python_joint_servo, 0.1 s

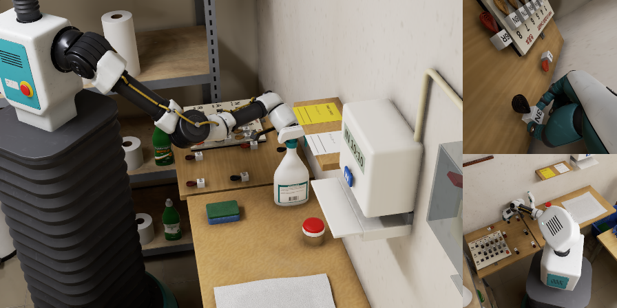R joints 18 42 63 70 -55 -79, 499 -525 866, 27 -22 -94, 72 69 4, 8, tips 15 32 125, 15 66 125, 6 44 74, -10 40 66, -21 39 59. Torso joints 454. Base. Camera -1058 -1338 2092, 67 46 -58, 53 -85 -5
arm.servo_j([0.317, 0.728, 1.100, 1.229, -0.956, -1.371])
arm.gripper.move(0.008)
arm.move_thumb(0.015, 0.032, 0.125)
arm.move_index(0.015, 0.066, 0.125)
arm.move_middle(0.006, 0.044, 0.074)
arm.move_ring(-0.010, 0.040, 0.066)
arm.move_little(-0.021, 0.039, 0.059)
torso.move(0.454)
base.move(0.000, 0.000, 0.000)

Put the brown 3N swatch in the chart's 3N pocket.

arm.servo_j([0.307, 0.666, 1.241, 1.078, -0.979, -1.198])
arm.gripper.move(0.000)
arm.move_thumb(0.016, 0.046, 0.120)
arm.move_index(0.017, 0.052, 0.121)
arm.move_middle(0.006, 0.044, 0.071)
arm.move_ring(-0.010, 0.040, 0.063)
arm.move_little(-0.020, 0.039, 0.056)
